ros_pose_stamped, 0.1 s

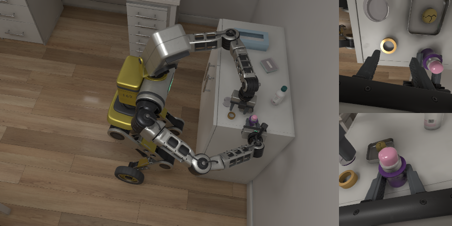R 546 38 16, -7 92 -39, 100 8 0, 38. L 456 47 76, 1 0 -100, 100 -3 1, 58. Base. Camera 235 -791 1289, -7 51 -86, 97 25 7
right_pose: {position: {x: 0.5465, y: 0.0375, z: 0.0160}, orientation: {x: -0.566, y: -0.612, z: -0.374, w: 0.406}}
right_gripper: {position: 0.0379}
left_pose: {position: {x: 0.4563, y: 0.0471, z: 0.0761}, orientation: {x: 0.718, y: 0.696, z: 0.004, w: 0.001}}
left_gripper: {position: 0.0580}
base: {forward: 0.0000, left: 0.0000, turn_left: 0.000}

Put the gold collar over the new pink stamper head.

right_pose: {position: {x: 0.5466, y: 0.0374, z: 0.0159}, orientation: {x: -0.566, y: -0.612, z: -0.375, w: 0.406}}
right_gripper: {position: 0.0005}
left_pose: {position: {x: 0.4401, y: 0.0481, z: 0.0641}, orientation: {x: 0.751, y: 0.660, z: -0.001, w: 0.001}}
